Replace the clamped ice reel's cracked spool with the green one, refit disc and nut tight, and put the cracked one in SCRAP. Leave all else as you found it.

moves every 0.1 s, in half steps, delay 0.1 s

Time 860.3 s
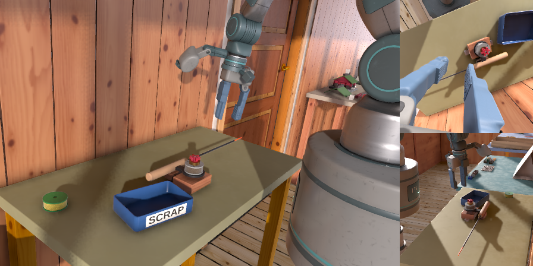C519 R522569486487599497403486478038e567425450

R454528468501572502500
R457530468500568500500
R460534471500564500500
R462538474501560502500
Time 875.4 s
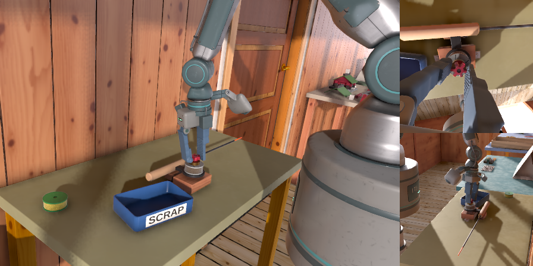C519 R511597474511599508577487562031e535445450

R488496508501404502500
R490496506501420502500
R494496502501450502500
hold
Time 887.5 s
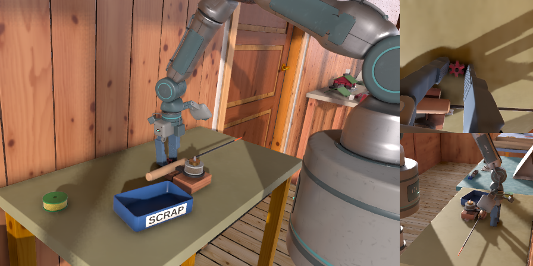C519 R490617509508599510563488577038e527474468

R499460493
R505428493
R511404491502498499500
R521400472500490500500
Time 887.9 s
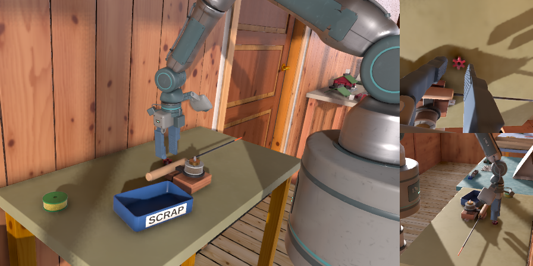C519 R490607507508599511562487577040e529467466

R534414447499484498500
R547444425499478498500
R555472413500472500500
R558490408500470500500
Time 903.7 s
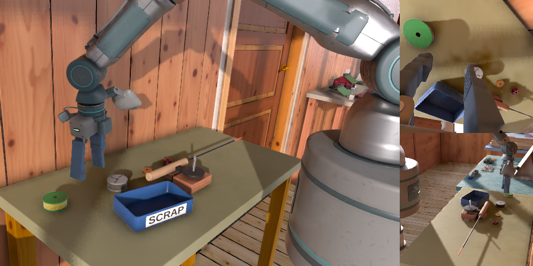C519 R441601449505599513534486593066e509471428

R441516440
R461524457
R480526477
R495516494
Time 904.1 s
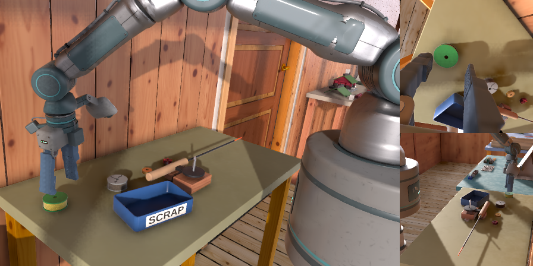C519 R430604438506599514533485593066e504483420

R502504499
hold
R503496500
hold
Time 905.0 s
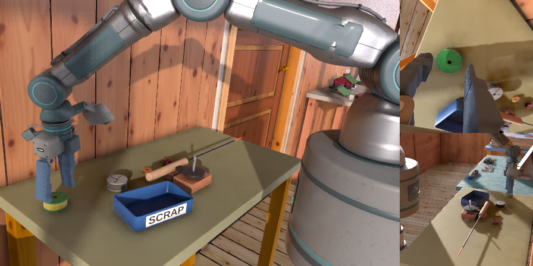C519 R429608436505599513533486593066e502488419

R498522494
R500510494
R503500497
hold
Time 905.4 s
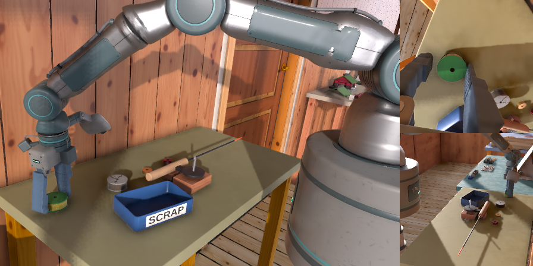C519 R427615434505599513533486593066e501494418

hold
R503496500498500501484
hold
R504496502
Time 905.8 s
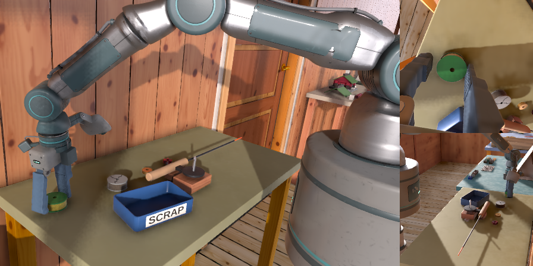C519 R427615434505599513533486594066e501494418

hold
hold
hold
R503496500500500500494
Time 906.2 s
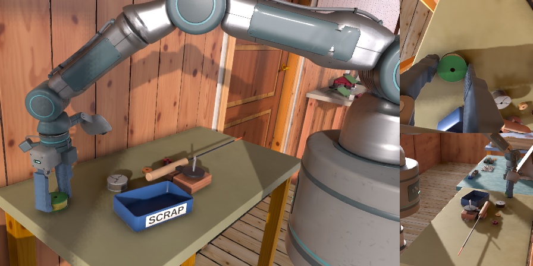C519 R427615434504599513533487594055e501493419

hold
hold
R503476500
R503454500
R507422502
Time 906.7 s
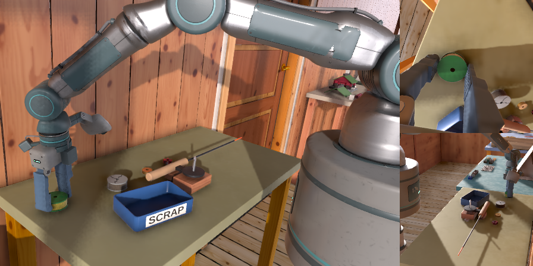C519 R427614434505599513533486594055e501492419

R515404505
R534402518
R557418530
R576446540
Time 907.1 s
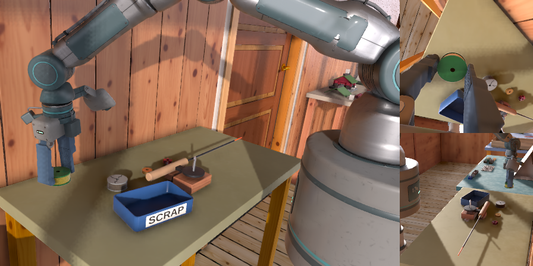C519 R431596436504599513533487594055e506476419

R590472546
R597488551
R597494551
R597496551
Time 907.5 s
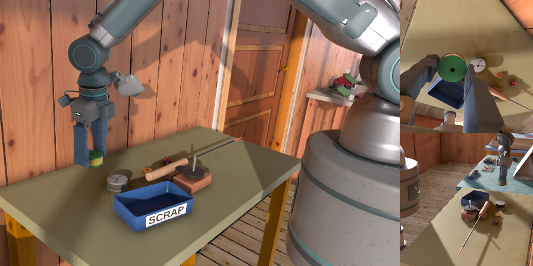C519 R449589446504599513533487594055e515459425

R597496551
R597496551
R597496551
R597496551
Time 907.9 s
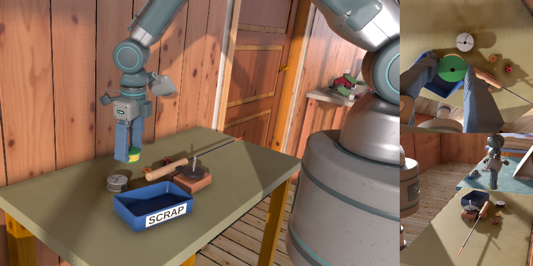C519 R469589457504599513533487594055e524449432

R597496548
R596496550
R596498550
R593500549
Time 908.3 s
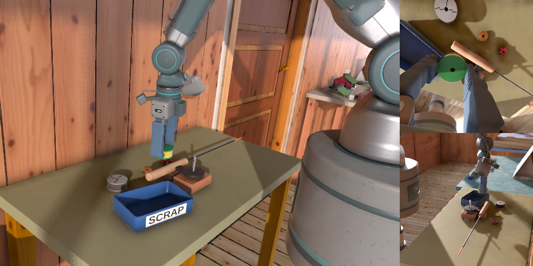C519 R490589468504599513533487594055e533442440

R585502543
R564506532
R542510522
R522508510
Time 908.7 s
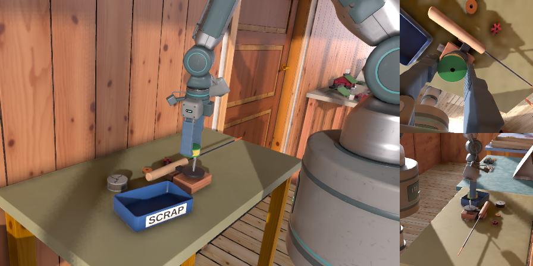C519 R508590477504599512533487594055e540439447

hold
hold
hold
hold
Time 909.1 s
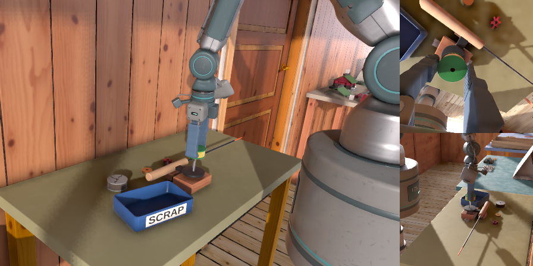C519 R510591479505599513533486593055e540440449

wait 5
R499498498
hold
R502496499
hold
hold
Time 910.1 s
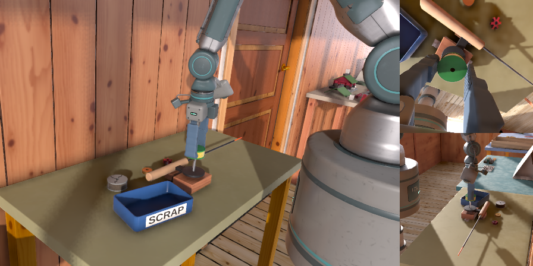C519 R510592479505599513533486594055e540440449

R502500499
R502502499
R502506499501498502500
R503510497
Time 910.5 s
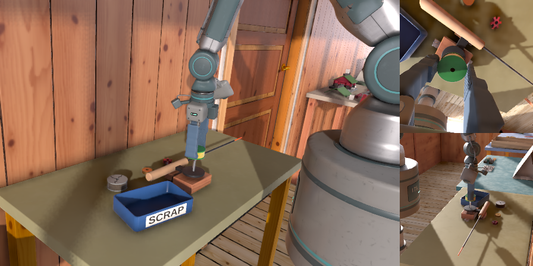C519 R510592479505599513533486594055e540440449

R503506497500500500500
hold
hold
hold
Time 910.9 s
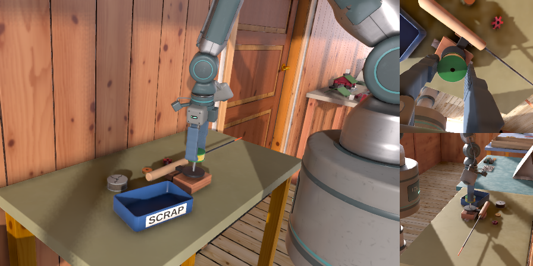C519 R510594479504599513532486594055e539441450

R502502499
R502508499
R502510499
R502510499
R502506499
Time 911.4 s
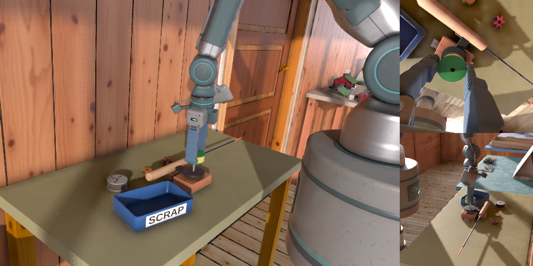C519 R510596478504599513532486594055e538443450

hold
hold
R502506499
R502518499
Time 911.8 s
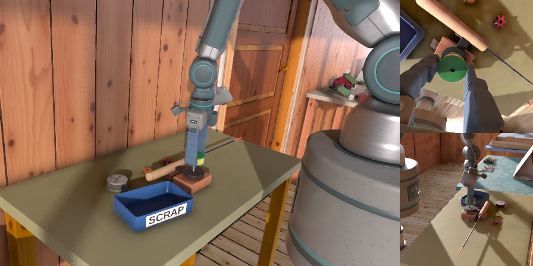C519 R510597478504599513532486594055e537444451

R500524500
R500524500
R502520499
R503512497
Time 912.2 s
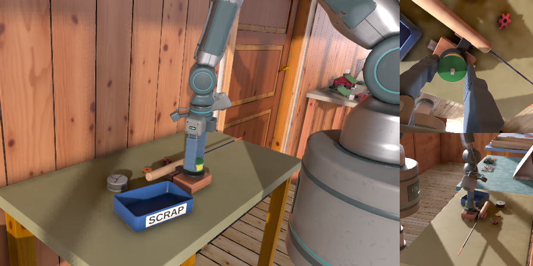C519 R510602479504599513532486594055e534448452

hold
R503500500
hold
hold
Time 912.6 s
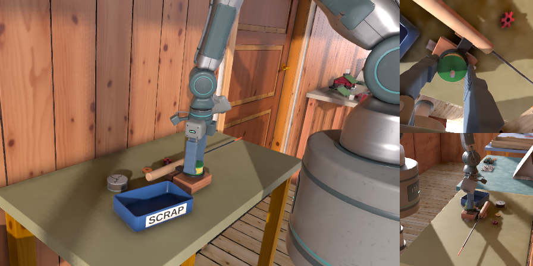C519 R510604478504599513532486594055e533449453

R502500499500500500511
hold
hold
hold
hold
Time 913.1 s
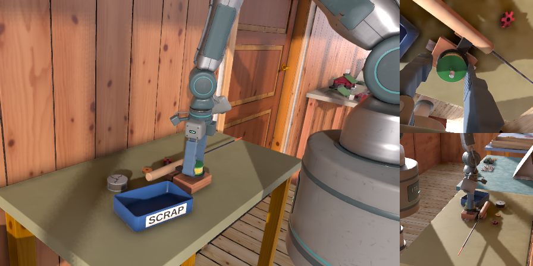C519 R510604478504599513532486594066e533449453

hold
R501492502
R504484505
R503474503
R503466500
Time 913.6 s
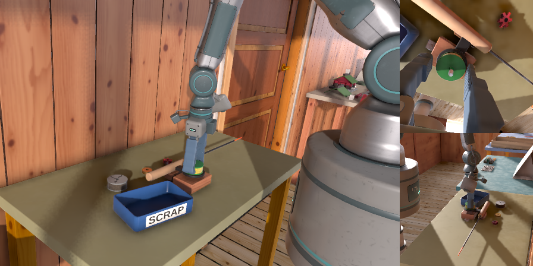C519 R510602479504599513532486594066e534448453

R502458499
R497456500500502500500
R472460508500504500500
R445468516500508500500
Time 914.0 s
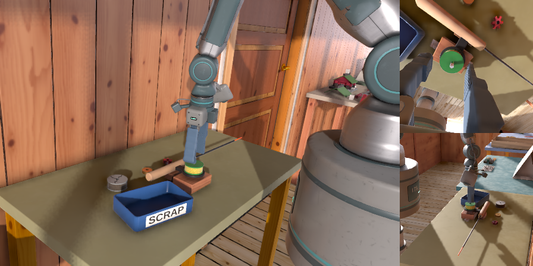C519 R510594479504599513533486593066e538442450

R423480521500512500500
R412492523500512500473
R410502525500512500500
R413510522500512500500
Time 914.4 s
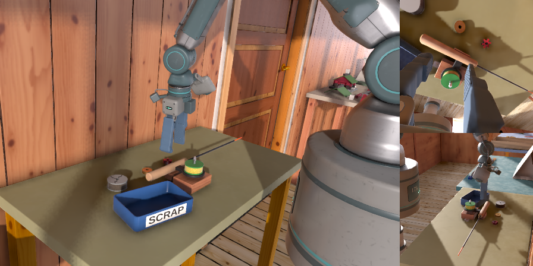C519 R495591484506599513539486591066e535445449

R426526519501510502500
R442542516501508502500
R462556511501506502500
R478560505
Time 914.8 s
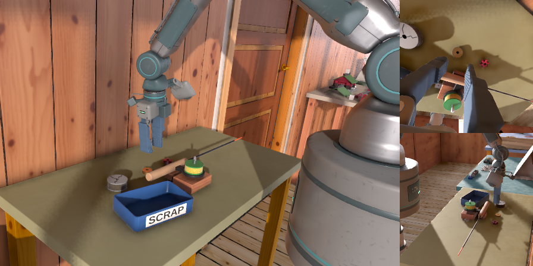C519 R477599488507599512547486587039e525457451

R491550502
R500536500
R503518500
hold
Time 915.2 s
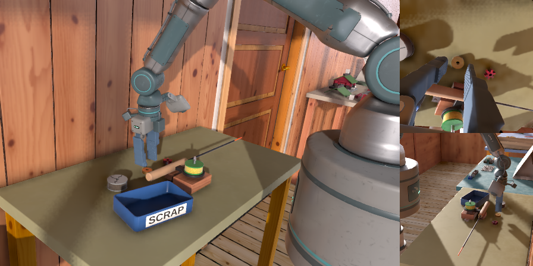C519 R474609489507599512548486587039e520467453

hold
hold
hold
R503510500
R503524500498502501500
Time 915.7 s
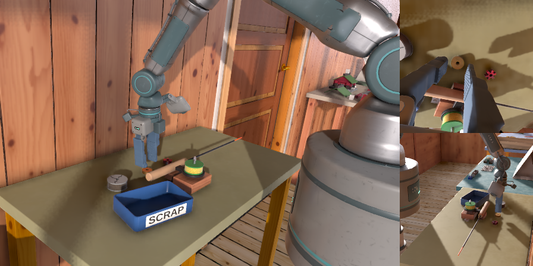C519 R474610489507599513548486587039e520468454

R503532500
R502530499500500500500
R502522496
R500512494
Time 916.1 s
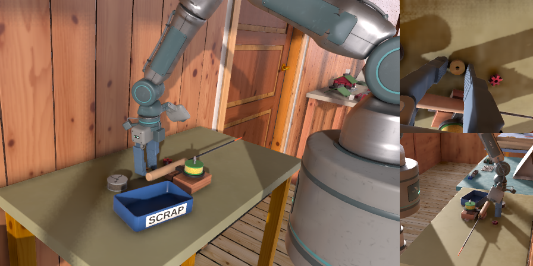C519 R475617489507599512548486587039e518473455

R500506497
hold
hold
R502506499502500499486
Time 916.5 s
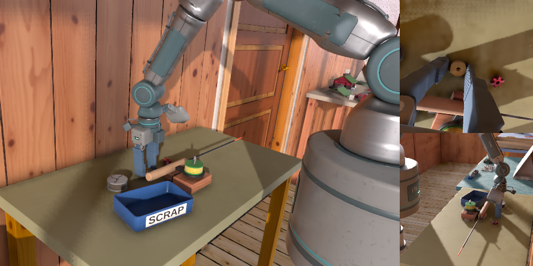C519 R474617489506599511548487587038e518474455

hold
hold
hold
hold
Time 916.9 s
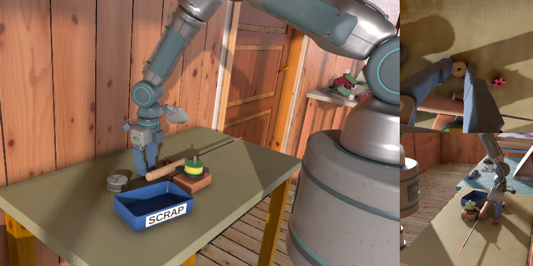C519 R474617488506599511548487587029e518474455

hold
R504504499502500499494
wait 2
R504482499
R507456499
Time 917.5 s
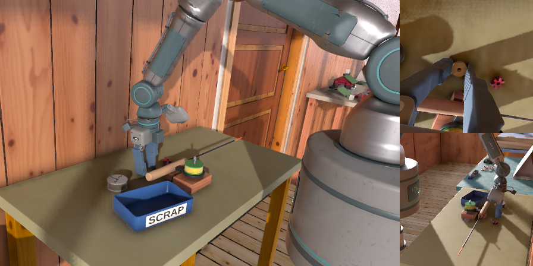C519 R474617489506599511548487587029e518474455

R507420499
R515396495500498500500
R538398486500496500500
R564416476500492500500
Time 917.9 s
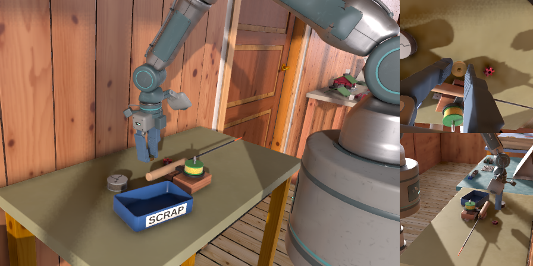C519 R475603488506599512548486587029e523462452

R586448468499488498500
R598474463499486498500
R599494462499486498500
R595502463499488498500
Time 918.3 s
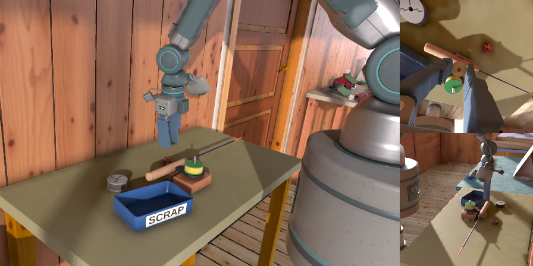C519 R492591482505599513540487591029e534445448

R574510473500490500500
R550514481502492499500
R523510490
hold
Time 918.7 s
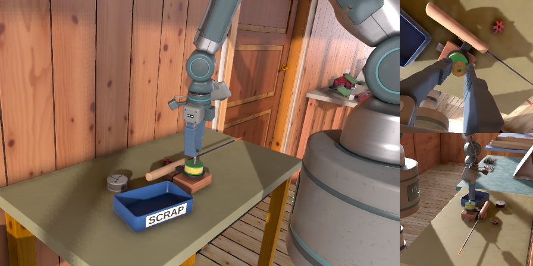C519 R509593476504599513533486593029e538441448

R502496499
hold
hold
hold
hold
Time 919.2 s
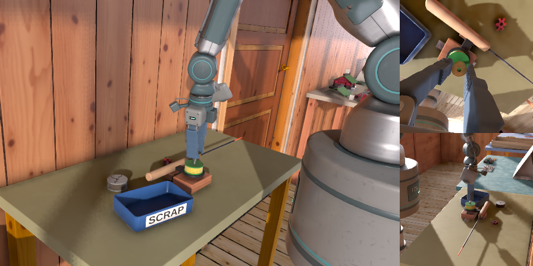C519 R509594476504599513532486594029e538441448

R502500499
R502504499
R502508499
R502510499
hold
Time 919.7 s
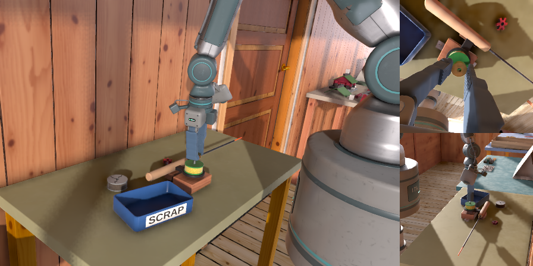C519 R509595475504599513532486594029e537442448

hold
R502496499
hold
R502498499
R502502499
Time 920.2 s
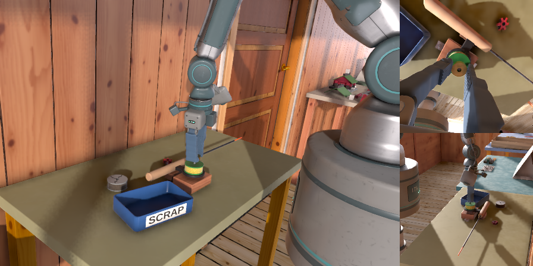C519 R509596475504599513532486594029e537443448

R502508499
R502510499
R502508499
hold
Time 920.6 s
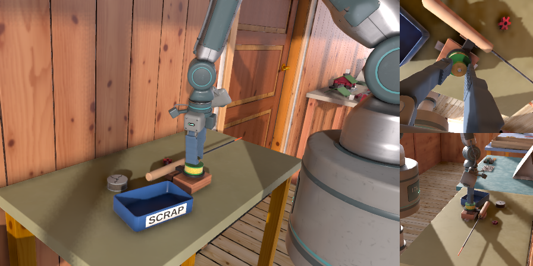C519 R509598475505599513532486594029e535444449

R502498499
hold
hold
R502504499
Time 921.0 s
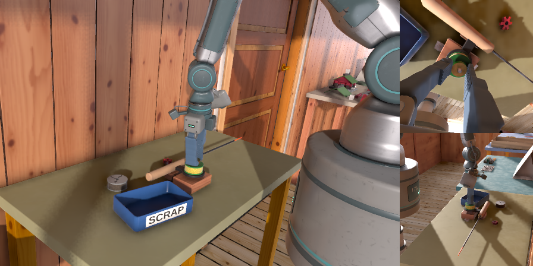C519 R509599475504599513532486594029e535445449

R502510499
hold
R503502500
R503502500500500500500
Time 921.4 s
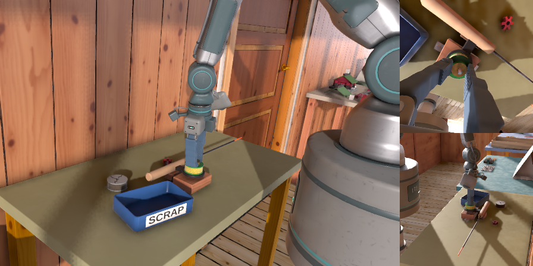C519 R509600475504599513532486594029e534446450

hold
hold
R503502500500500500510
hold
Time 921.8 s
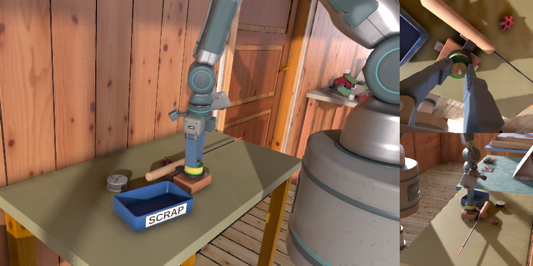C519 R509600475504599513532487594029e534446450

hold
hold
hold
R502502499
hold
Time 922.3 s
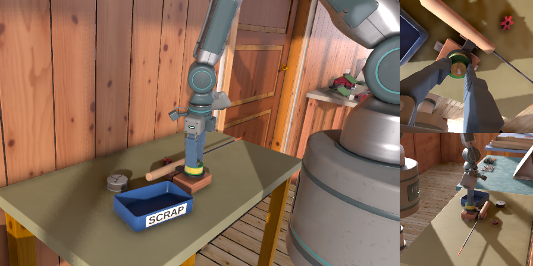C519 R509600476504599513532487594032e535446450

hold
hold
hold
R499498496
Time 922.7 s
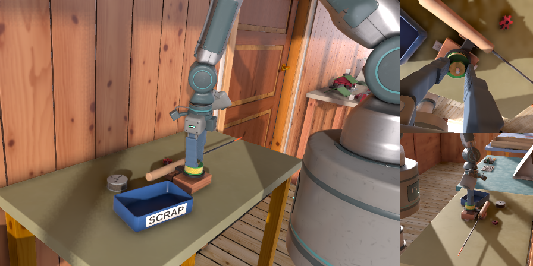C519 R509600476504599512532487594036e535446450

R500490497
R502474499
R501458504502504499500
R490458525500516500500
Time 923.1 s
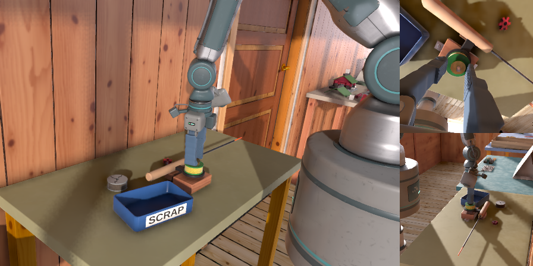C519 R509598476504599513532487594040e536444449

R472468548500532500500
R461480568500544500500
R455490576500552500500
R454500579500554500500
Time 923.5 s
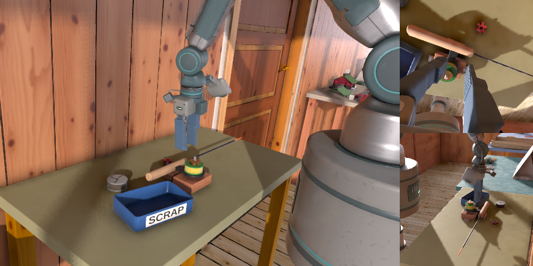C519 R502591488507599511556487582040e538443452

R458510573500550500500
R464528563502544499500
R471544549503534500500
R481556533501522502500
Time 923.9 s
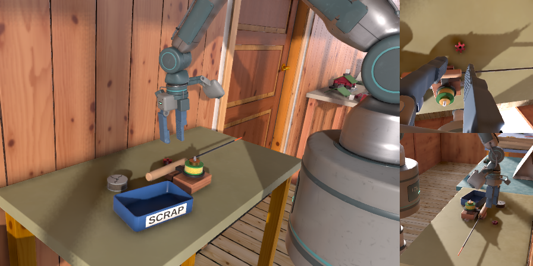C519 R493596503512599507581486556040e534454461

R489558518501514502500
R495548507
R498534501501502502500
R502516499
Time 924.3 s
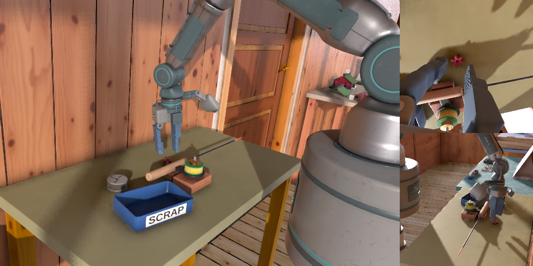C519 R491608507512599506586486549040e529466466

R502504499
hold
hold
hold
R502500496500514500500
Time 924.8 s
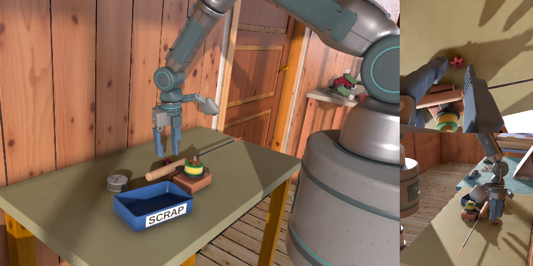C519 R491609507512599506587487548040e529468467

R502504493500530500500
R503510492502544499500
R503514492502550499500
R502520490500546500500
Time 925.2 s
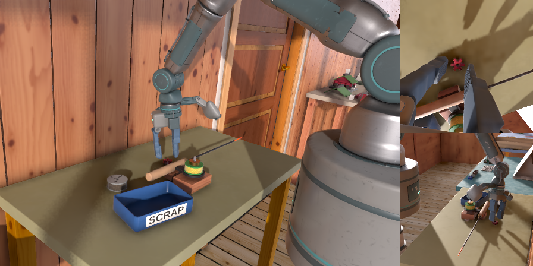C519 R491611506513599504595486530040e528470467

R501524492500536500500
R499520496500518500500
R499514496498506501460
R499504498
